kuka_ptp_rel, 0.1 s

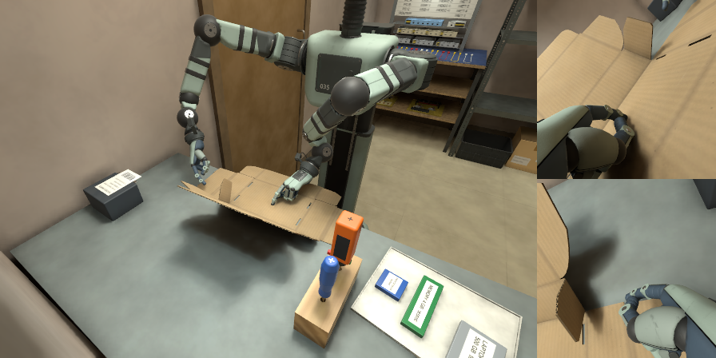R joints 120 36 -7 94 -34 -22 33, 497 -249 875, -13 91 -41, 70 -21 -69, 0, tips 28 66 80, 24 92 102, 5 34 54, -8 31 50. L joints 93 -14 42 112 75 66 41, 421 -11 790, 32 -9 -94, -92 21 -33, 0, tips 28 -66 80, 24 -92 102, 5 -33 54, -9 -32 50. Torso joints 723. Base. Camera 998 313 1391, -66 -45 -61, -55 83 -2

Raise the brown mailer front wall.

L: PTP_REL {A1 0.03, A2 0.01, A3 -0.03, A4 0.00, A5 -0.11, A6 0.00, A7 -0.07}
